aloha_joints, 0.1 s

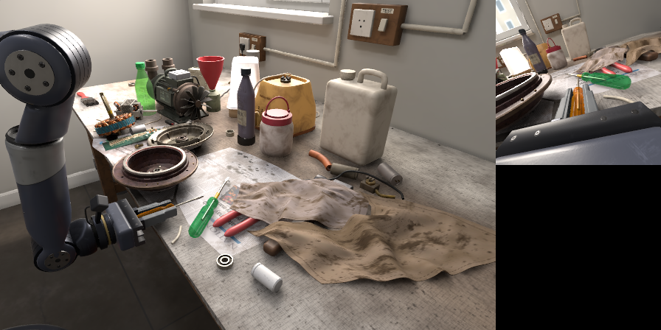R joints 28 95 94 152 96 -4, 533 -136 27, 100 -1 -4, -1 -100 0, 19. Torso joints 570. Base. Camera 348 -702 461, 50 71 -49, 82 -58 0
[0.492, 1.655, 1.643, 2.656, 1.667, -0.077, 0.17, 0.570, 0.000, 0.000, 0.000]

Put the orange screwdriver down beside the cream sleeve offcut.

[0.494, 1.718, 1.581, 2.651, 1.712, -0.077, 0.00, 0.570, 0.000, 0.000, 0.000]
